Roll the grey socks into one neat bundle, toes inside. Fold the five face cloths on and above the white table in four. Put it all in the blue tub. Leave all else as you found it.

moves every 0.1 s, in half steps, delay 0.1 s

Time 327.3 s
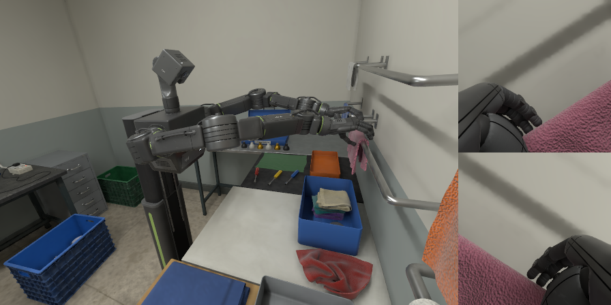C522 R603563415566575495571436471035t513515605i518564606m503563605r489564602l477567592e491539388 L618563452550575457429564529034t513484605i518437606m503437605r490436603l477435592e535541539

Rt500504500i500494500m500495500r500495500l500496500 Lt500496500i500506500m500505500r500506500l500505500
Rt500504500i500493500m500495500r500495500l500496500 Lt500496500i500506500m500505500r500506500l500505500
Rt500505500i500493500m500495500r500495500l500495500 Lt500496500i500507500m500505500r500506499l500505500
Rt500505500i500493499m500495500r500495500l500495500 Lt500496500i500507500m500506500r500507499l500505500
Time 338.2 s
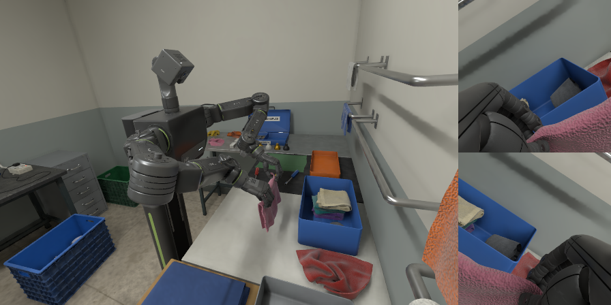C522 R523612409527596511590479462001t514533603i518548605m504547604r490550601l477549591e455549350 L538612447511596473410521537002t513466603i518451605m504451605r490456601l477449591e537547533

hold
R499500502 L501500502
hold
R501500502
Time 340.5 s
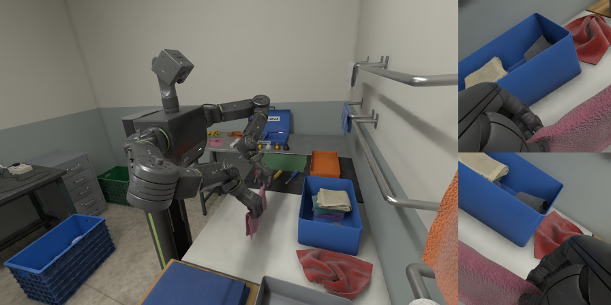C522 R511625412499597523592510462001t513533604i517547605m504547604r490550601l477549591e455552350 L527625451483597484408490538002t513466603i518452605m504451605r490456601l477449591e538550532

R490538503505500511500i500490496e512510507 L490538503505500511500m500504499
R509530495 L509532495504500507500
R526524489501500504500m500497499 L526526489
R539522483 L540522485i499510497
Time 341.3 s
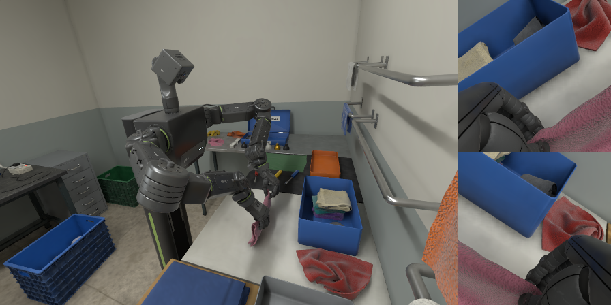C522 R517635409492596526591518462001t514533604i518546605m504547604r490550601l477549591e459555352 L533635448476596488409482537002t513467603i517452605m504452605r490456601l477449591e539554529

R537524484 L540524485i500510496m500505498
R538526486497500497500 L538526486501500496500
R536528486495500497500 L536528486500500494500
R534532487493498496500 L534532487502502493500
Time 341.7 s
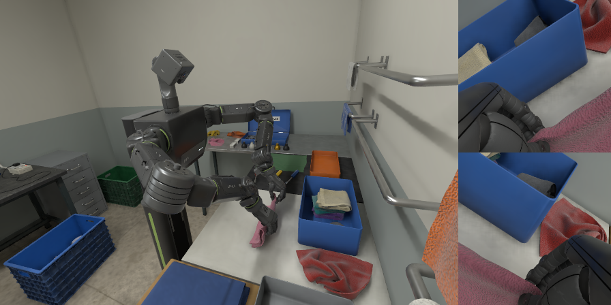C522 R524639407493597525591516462001t514533604i518546605m504547604r490550601l477549591e461557353 L540639446478597487409484537002t513467603i518452605m503452605r490456601l477449591e539556527

R532532487493498496500 L532534487502502491500
R530534488492500494500e523520517 L528536488502500491500
R527536491492500494500e524524518 L524536489501500489500
R521536492490500492500e521522517 L520536490501500487500
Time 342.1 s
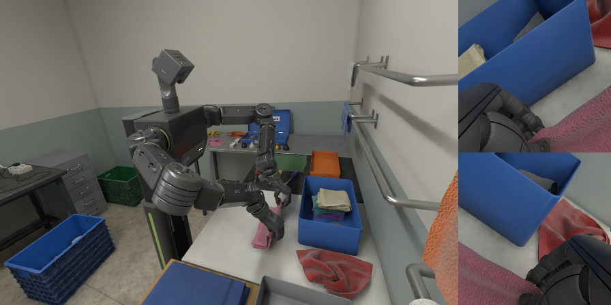C522 R529645404495598521592512462001t514533604i518546605m504547604r490550601l477549591e465560356 L545645443482598488408487538002t513467603i518452605m503452605r490456601l477449591e539560523

R515536496490500492500m500496499 L516536491501500487500
R512530497492500492500 L513530494501500489500
R508524498494500493500 L508524498502500491500
R504514499 L504514499500500494500
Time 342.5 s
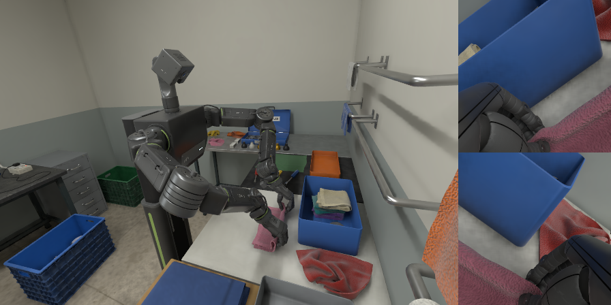C522 R532651403499599516592507462001t514533604i518547605m504546605r490550601l477549591e468564358 L548651442488599489408493538002t513467603i518452606m503452605r490456601l477449591e539564520

hold
hold
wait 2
Rt501512495i499492497m500499499r500502500l500501500 Lt501488496i499508497m500503499r500498501l499498501
R498498501498500499500t500499499i499504499m500508500r499508501l499509501 L498498501499500498500t500502499i499497499m500494500r500489502l499491501
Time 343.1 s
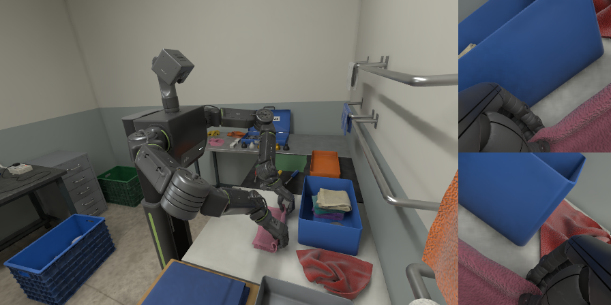C522 R533652403501599515592506462001t514533604i518547605m504546605r490550601l477549591e468566359 L549652442490599489408495538002t513467603i518452606m503452605r490456601l477449591e539566519

Rt499484501i499516500m500514500r500511501l499514501 L498498501499500496500t499517501i500485500m500485500r500482502l500486501
R498498501497500497500t499478501i500520500m500518501r500514501l500516500 Lt499522501i500481500m500483500r500480500l500487500
R498498501498500494500t499480501i500517500m500515501r500511500l501512500 L498500501499500496500t500521501i500483500m500486500l500489499
R498500501498500494500t500489500i500508500l501508499 L498500501497500495500t500511500i500492500m500493500r500492499
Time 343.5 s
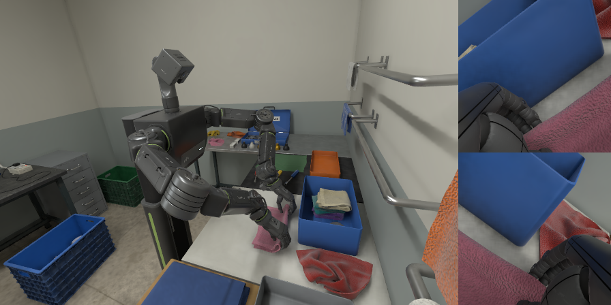C522 R533652403501599514592504462025t513521604i518560605m504559605r490561602l476562592e468566359 L549652442491599489408496538026t513479604i518440606m503439605r489440603l477436592e539566519

R498500501498500494500t500496500 L498498501497500495500t500504500i500498500
R499500502498500494500 L499498502497500495500
R499496502498500494500 L499498502498500494500
R501494502496500493500 L498496501498500492500e501498496
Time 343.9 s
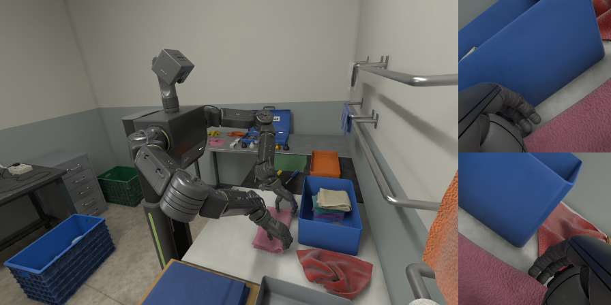C522 R533652403504599513592501462044t513511604i518568605m503568606r490568602l477570592e467567358 L549652442494599487407499538045t512490604i518432605m503432605r489432602l477430591e538567520

R500490500496500493500 L498490501495500491500
R500486500495500491500 L498484501495500491500
R498482501497500490500 L498482501495500491500
R498478501497500490500 L498480501496500493500
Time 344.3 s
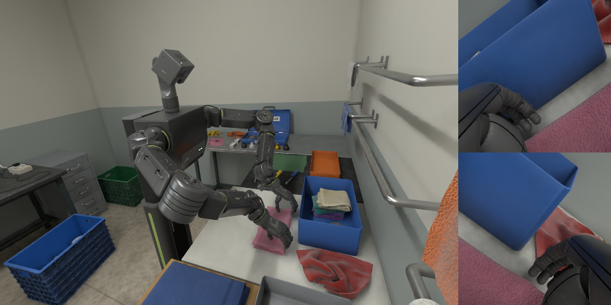C522 R533651403508599512592497462044t512511605i518568605m503568606r490568602l477570591e467568358 L549651442498599486408504538044t512490604i518432606m503432605r489432602l477430591e538567520

R496474499498500492500 L496476501498500492500
R493472498497500495500 L495472503498500494500
R489470497497500497500 L493468504498500494500
R486470495497500497500e489480489 L491468505
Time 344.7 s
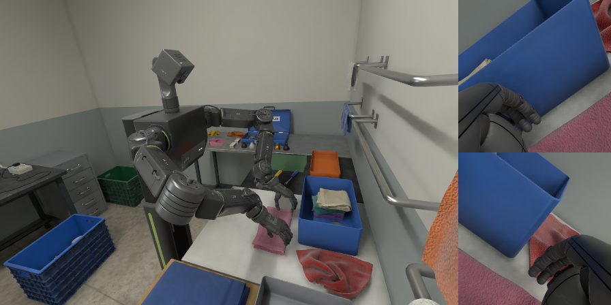C522 R533647403513599510592492462044t512511605i518568605m503568606r490568602l477570591e465567356 L549647442502599484408508538044t512490604i518432606m503432605r489432602l477430591e539566521

R486472495499500496500e489482490 L491472505
R489478497 L493478504499500498500
R494486500 L494486502
R496492499 L496492501
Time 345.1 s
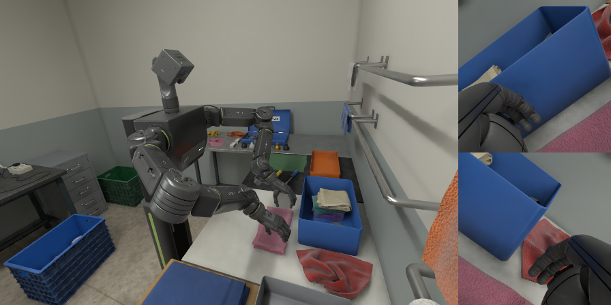C522 R532643402515599509592490462044t512511605i518568605m503568606r490568602l477570591e463564355 L548643442504599484408510538044t512490604i518432606m503432605r489432602l477430591e539564523

hold
hold
hold
R498496499 L496496501499506498500t500502500i500498500m500497500r500497500l500497500
R498494494 L494494500501512498500t500507500i500492500m500492500r500492500l500493500
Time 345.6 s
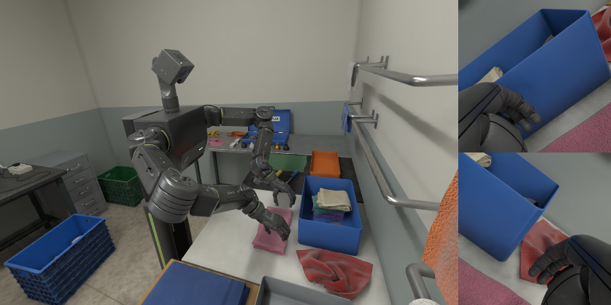C522 R531642401515598509592490462044t512511605i518568605m503568606r490568602l477570591e462564354 L548642442504599483408510538044t512490604i518432606m503432605r489432602l477430591e539564523

R497492490498500501500 L491490498503520497500t500507500
R498490484 L489488497505528497500e502474501
R499488480 L486486495507536496500l500499500
R498486478498500501500 L484486494509540495500
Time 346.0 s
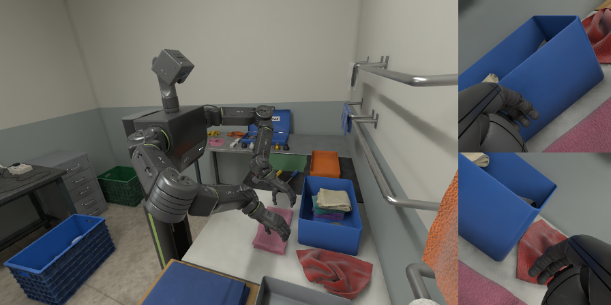C522 R531641400515599509592490462044t512511605i518568605m503568606r490568602l477570591e461563354 L547641442504599485412511546058t512496605i518425606m503425605r489424602l476423591e539562524

R500484475 L483486492509542495500
R500484475496500501500 L483488492509544494500
R501486475 L483490490509544494500e500488508
R503488472 L483492490509544494500
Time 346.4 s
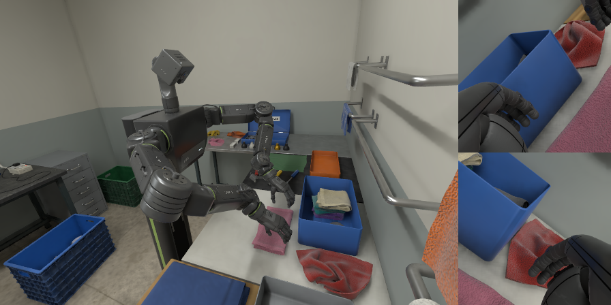C522 R531639396514599508592490462044t512511605i518568605m503568606r490568602l477570591e459561352 L544639441504599488425510566059t512497604i518424606m503424605r489424602l476423591e539557524

R503488472498500501500 L483494490507544496500
R503488472496500501500 L482496488507546496500e500484494
R505488474 L482498486506548498500e500486494
R507488471497500503500 L481500484504550499500
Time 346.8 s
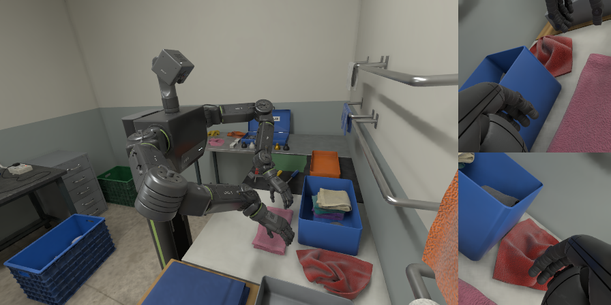C522 R532637391514599506592490462044t512511605i518568605m503568606r490568602l477570591e457559351 L542638439504600492444509583059t512497604i518424606m503424605r489424602l476423591e539555524

R509488471497502503500 L481502484504552501500
R509488471 L481504482502552501500
R511488470497500503500 L480504480502552501500
R511490470497500503500e504484501 L480504480502550501500
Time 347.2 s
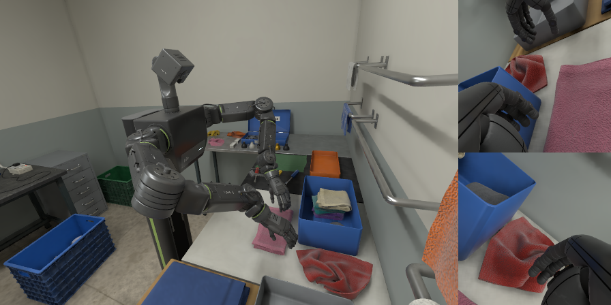C522 R533636387512599504592490462044t512511605i518568605m503568606r490568602l477570591e456557350 L539639436502600494470507595059t512497604i518424606m503424605r489424602l476423591e539551521

R513490472497500503500e507484502 L480506480504550501500
R514492474e507486504 L483508482504550501500e493468444
R514494475497500503500e505494503 L485508483504546501500e483460415
R515496477e505502503 L487510483502542499500e484470426
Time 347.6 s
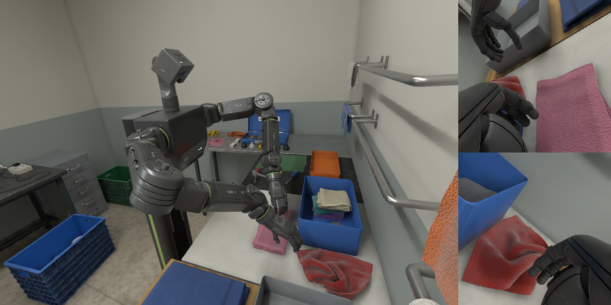C522 R536634382511599503592491462044t512511605i518568605m503568606r490568602l477570591e456554350 L536640433500600496498504600059t512497604i518424606m503424605r489424602l476423591e539545511

R517496479497500503500e505506503 L488510480499538498500e486484433
R517498479e505510503 L488518485502532499500e491504453
R518498481496502501500 L488522487502528501500e494516462
R518498483496502501500 L491526490502524499500e495520464
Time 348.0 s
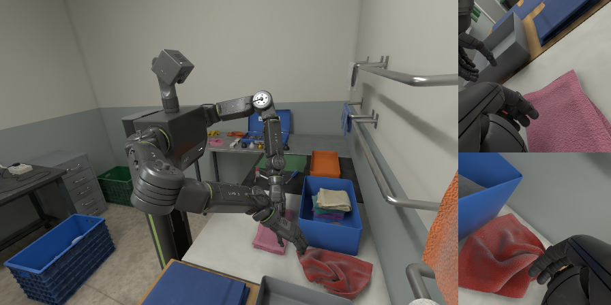C522 R538634378509600501592492462044t512511605i518568605m503568606r490568602l477570591e456555351 L534642430500600496519504598059t512497604i518424606m503424605r489424602l476423591e537542501

R517498485497500503500 L493526489502524499500e496526470
R517498485497500503500 L494526491502522499500e497530474
R515498488 L495524495502518499500e499532482
R514500490499500502500 L496524499502514499500e500528492
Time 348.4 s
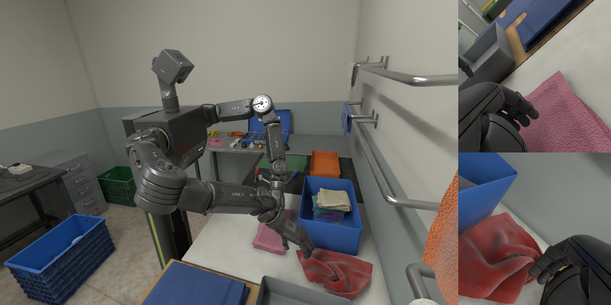C522 R541634375508600500592493462044t512511605i518568605m503568606r490568602l477570591e458555351 L533646428499600498532502595059t512497604i518424606m503424605r489424602l476423591e536545496

R511500493499500502500 L496522501
R509500495 L499522502
R508500498499500502500 L499520502
R506500498 L499518502
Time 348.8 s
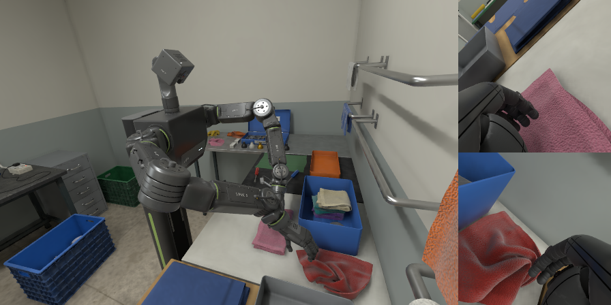C522 R543634373506600499592494462044t512511605i518568605m503568606r490568602l477570591e460555352 L533650427499600499538502592059t512497604i518424606m503424605r489424602l476423591e536550495

R504500499499500502500 L499514502
R502498499 L499510502e504522507
Le502514508
hold
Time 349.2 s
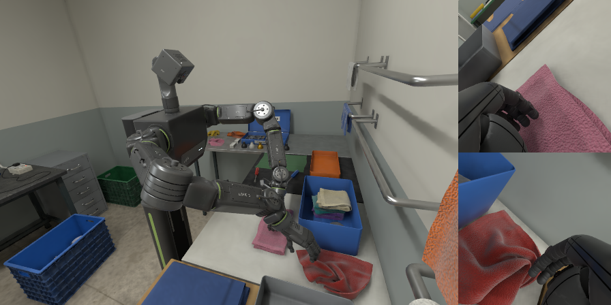C522 R544635372505600499592495462044t512511605i518568605m503568606r490568602l477570591e461554353 L533653427499600499538501592059t512497604i518424606m503424605r489424602l476423591e536552495

hold
hold
hold
L499504502
L499506502
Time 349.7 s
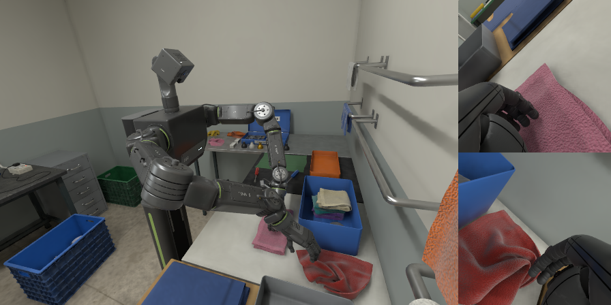C522 R545635372505600499592495462044t512511605i518568605m503568606r490568602l477570591e461554353 L533653427499600499538502592059t512497604i518424606m503424605r489424602l476423591e537553496

L499510502
L498510501
Re502502499 L498510501e502520506
L498510501e502522506
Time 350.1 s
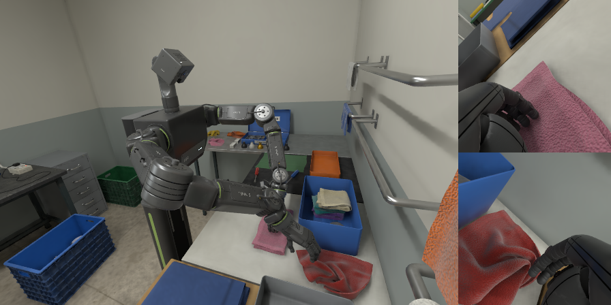C522 R545635372505600499592495462044t512511605i518568605m503568606r490568602l477570591e461554353 L533655427499600499538502592059t512497604i518424606m503424605r489424602l476423591e537555496

L499506502e502516506
Le501510502
hold
hold
